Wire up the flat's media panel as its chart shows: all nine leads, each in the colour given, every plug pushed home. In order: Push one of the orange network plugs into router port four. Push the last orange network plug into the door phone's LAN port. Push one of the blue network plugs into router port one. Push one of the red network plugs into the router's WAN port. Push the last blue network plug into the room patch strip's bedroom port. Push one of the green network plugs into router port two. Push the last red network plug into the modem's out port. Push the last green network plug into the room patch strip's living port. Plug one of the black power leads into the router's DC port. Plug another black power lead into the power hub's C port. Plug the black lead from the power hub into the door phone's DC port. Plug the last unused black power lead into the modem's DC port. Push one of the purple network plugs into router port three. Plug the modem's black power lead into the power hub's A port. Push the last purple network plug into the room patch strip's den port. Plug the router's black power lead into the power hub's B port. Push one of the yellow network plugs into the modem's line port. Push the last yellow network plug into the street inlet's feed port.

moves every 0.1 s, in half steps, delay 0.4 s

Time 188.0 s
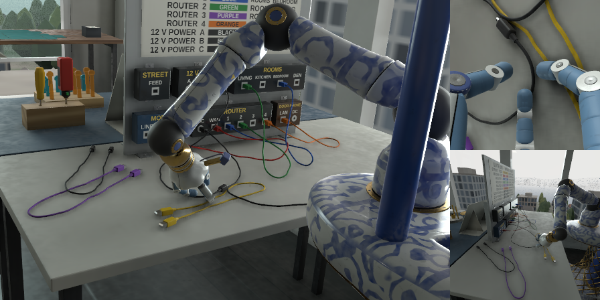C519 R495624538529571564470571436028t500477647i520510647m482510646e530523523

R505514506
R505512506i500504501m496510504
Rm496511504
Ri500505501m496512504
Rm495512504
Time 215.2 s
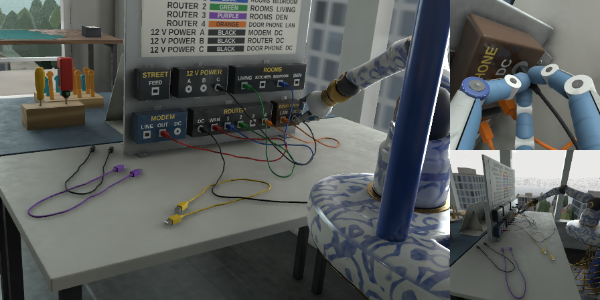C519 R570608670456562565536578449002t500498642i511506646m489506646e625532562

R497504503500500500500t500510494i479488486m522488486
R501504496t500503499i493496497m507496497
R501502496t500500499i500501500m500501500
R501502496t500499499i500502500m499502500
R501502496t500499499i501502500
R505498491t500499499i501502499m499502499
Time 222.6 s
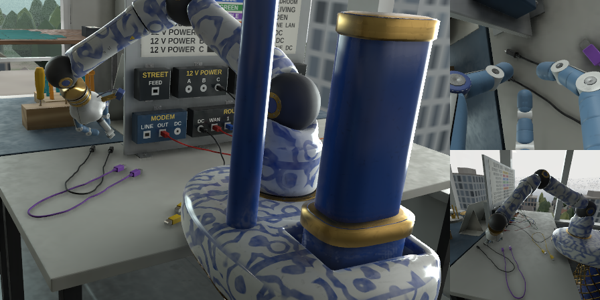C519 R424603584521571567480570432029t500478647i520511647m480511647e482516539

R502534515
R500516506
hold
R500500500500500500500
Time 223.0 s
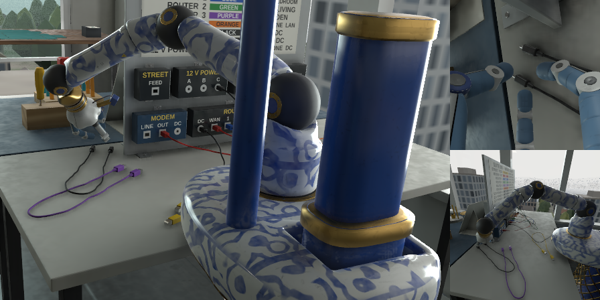C519 R418611598520571568480571432029t500478647i520511647m480511647e477529542

hold
hold
R494504506500498500500
R485508514500496500500
R476516522500494500500
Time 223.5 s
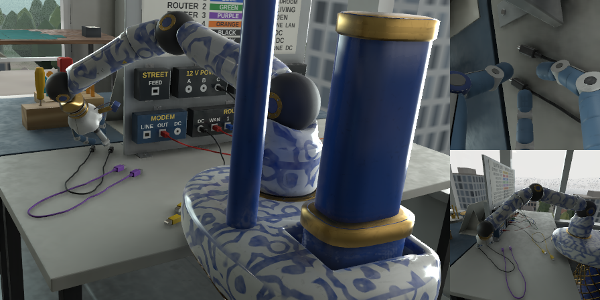C519 R418615600520571568481571432029t500478647i520511647m480511647e477532543

R472522529500492500500
R475526526
R484526518
R491522510
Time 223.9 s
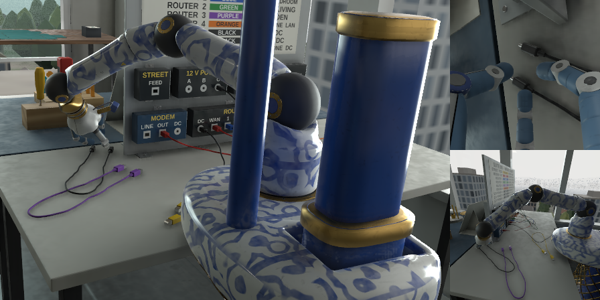C519 R417616601519571568482571432029t500478647i520511647m480511647e476534543

R497516503
R500512500
R500508500
Ri500501500
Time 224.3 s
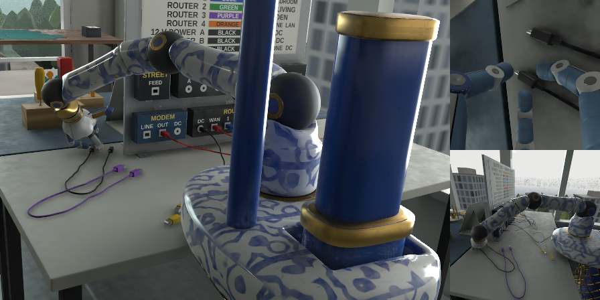C519 R411621606517571569484571431029t500478647i520511647m480511647e472544542

R502506501m499503500
Ri500503500
Rm499505501
Rt500503500i498502501m502503501
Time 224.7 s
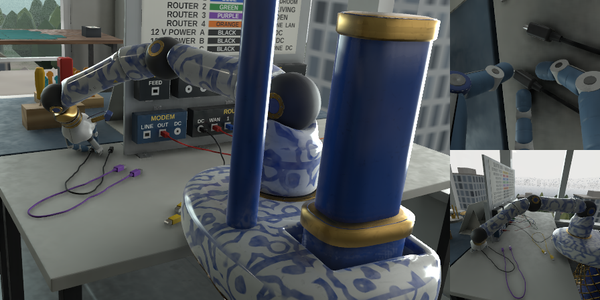C519 R411623607516570569484571431028t500478647i520510646m481509646e471546541

R501506503500496500500t500505500i497500501m504501501
R501506503500494500500t500505500i496500501
R501506503t500505500i496500501m504500501
R501506503t500505500i496500501m504500501
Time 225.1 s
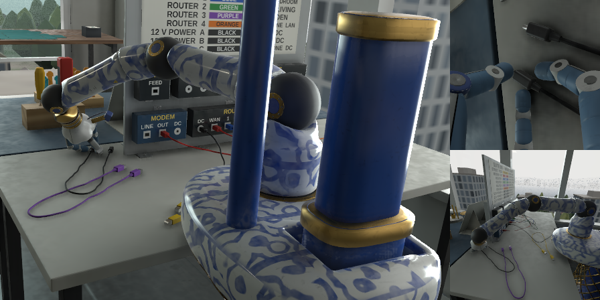C519 R411624607516570569484571431027t500478647i519509646m480509646e472546541

Rt500505500i496500501m504500501
Rt500505500i495500500m505500500
Rt500505500i500502500m500503500
Rt500505500m500503500
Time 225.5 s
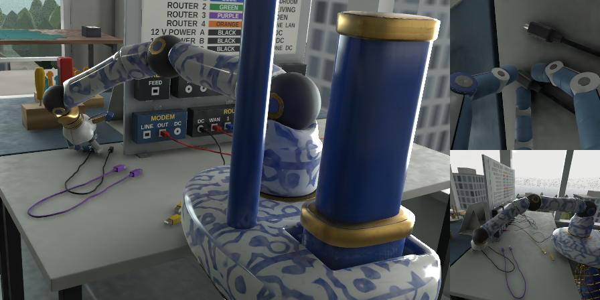C519 R411624607514570570486571431017t500484647i515507646m485506646e472545542

Rt500502499i496500499m505500499
R500502500t500504497i490496496m510497496
R501488498
R504468495t500505497m510497496
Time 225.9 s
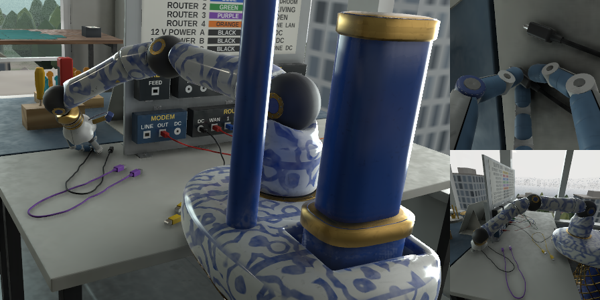C519 R411624607514570570486571431010t500489647i513505646m486505646e472546542

R513448479i490496495m511496495
R524440463t500504498i489496494m513496494
R535448448t500505498i487495494m514495493
R540464437498500499500t500505497i486495493m515495492e533430502
R542476431e530440499
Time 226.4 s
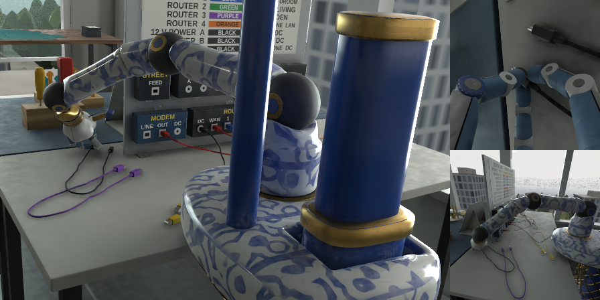C519 R411621607514570570486571431007t500492645i512505646m487505646e473542542

R545484430
R545488430t500504498
R545488430
R545488430m516496492
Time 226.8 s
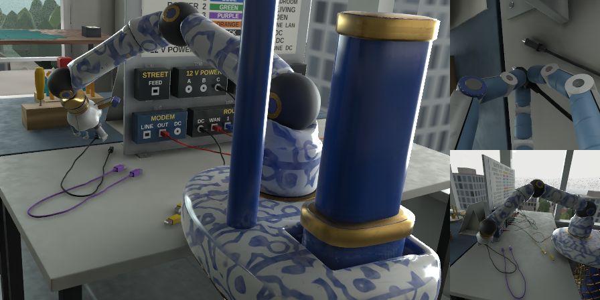C519 R418610596514570570486571431006t500493645i512505646m487504646e480526543

R545490428
R545490428i486495493
R545490430500500500500m515497492e512470483
R545490430e512472483
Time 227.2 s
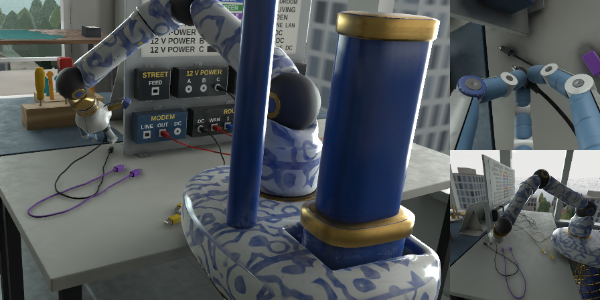C519 R428608580513571570486571431006t500493644i512505646m487504646e484514540

R545490428m516497492e508474480
R547492429i485496492
R545492430t500503499
R538492438i486496493
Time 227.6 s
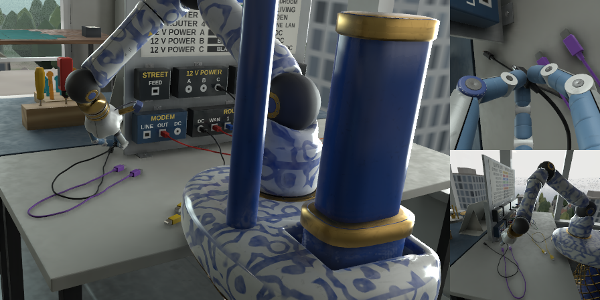C519 R438606565513570570486571431006t500493644i512505646m488504646e487506536

R532492449
R524494462m516498492
R516496474
R508498488
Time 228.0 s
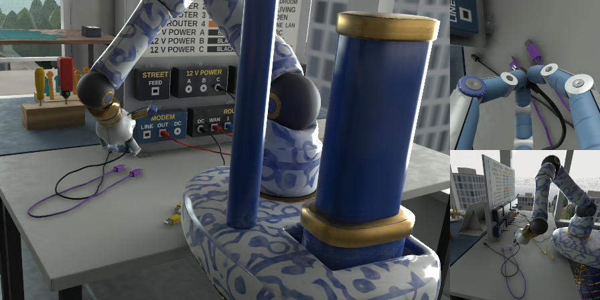C519 R449604549513571570486571431006t500493645i511505646m488504646e489499531

hold
Ri485497493
Rt500502499
hold
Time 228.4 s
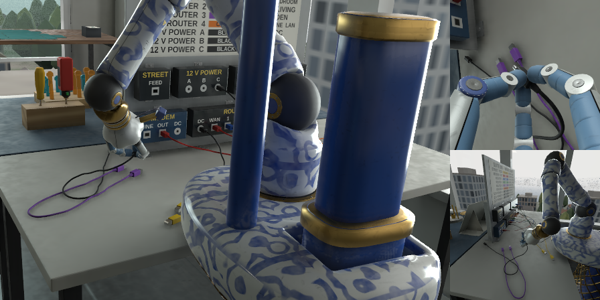C519 R454602540513571569486571431006t500493645i512505646m488504646e489496527

Ri485496492m517498492 B496495500
B490486500
B484477500
B479470501
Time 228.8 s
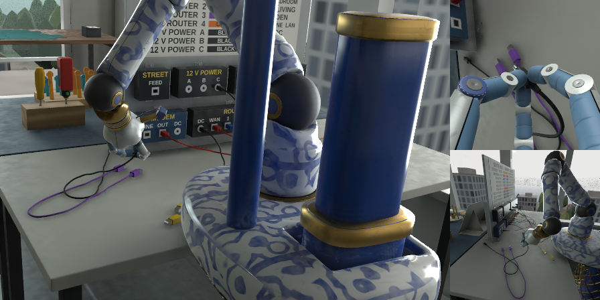C519 R454602540514571569486571431006t500493645i511505646m488505646e489496527

B476466501
Rt500501499 B475464500
B475465500
Rt500501500m517498491 B478469501
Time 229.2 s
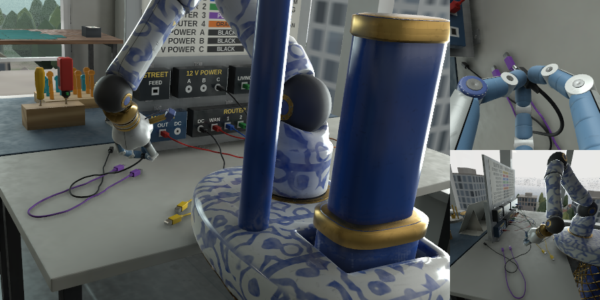C519 R461602539514571569486571431006t500493645i511505646m488505646e496496526

B483476501
B489485500
B495493500
hold
